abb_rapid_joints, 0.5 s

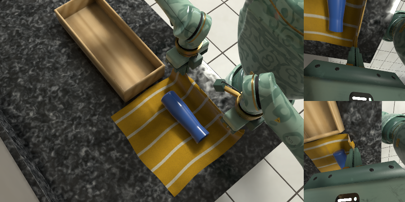R joints 120 33 -86 114 -112 119 -48, 437 -107 93, 0 0 -100, -100 -1 0, 2. L joints 112 32 -75 115 153 -131 44, 431 109 95, 0 0 -100, -100 0 0, 1. Torso joints 214. Base. Camera 768 187 873, -23 -32 -92, -81 59 0
T_ROB_R: MoveAbsJ [120.3,33.0,-85.6,113.8,-111.8,118.5,-48.5], vmax, fine, tool0;
T_ROB_R: g_MoveTo 2.2;
T_ROB_L: MoveAbsJ [112.0,32.0,-75.3,115.0,152.7,-131.5,43.9], vmax, fine, tool0;
T_ROB_L: g_MoveTo 1.1;
Set_torso [214.3];
Set_base [0.0,0.0,0.0];

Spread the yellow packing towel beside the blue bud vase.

T_ROB_R: MoveAbsJ [122.4,27.4,-91.2,93.9,-112.9,118.0,-63.3], vmax, fine, tool0;
T_ROB_R: g_MoveTo 0.1;
T_ROB_L: MoveAbsJ [112.3,26.8,-76.9,94.6,149.5,-135.0,30.5], vmax, fine, tool0;
T_ROB_L: g_MoveTo 0.0;
